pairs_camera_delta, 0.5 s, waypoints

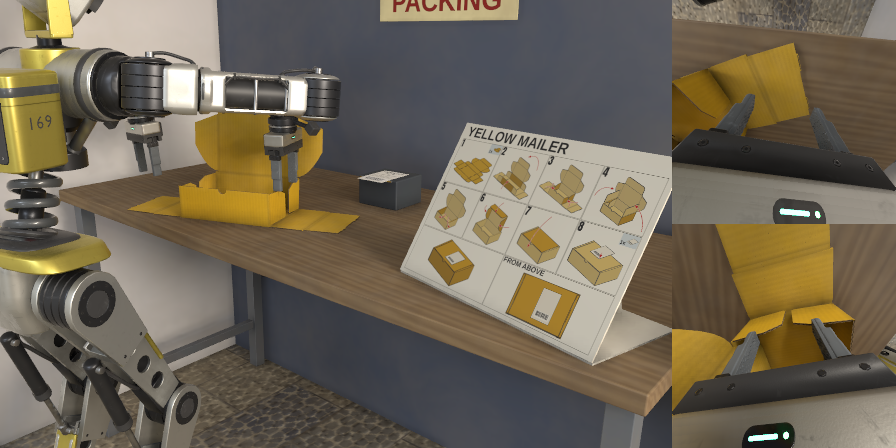R -119 -100 1546, 2 95 31, -35 30 -89, 74. L -471 -139 1658, 9 95 30, -62 -18 76, 78. Base. Camera 438, -1 -96 -29

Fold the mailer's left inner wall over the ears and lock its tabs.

R: position x=+2 y=+13 z=+4 rotation rx=-1.9 ry=-0.2 rz=+0.6 grip=+1 | L: position x=-72 y=+46 z=+58 rotation rx=-2.2 ry=-28.8 rz=-4.0
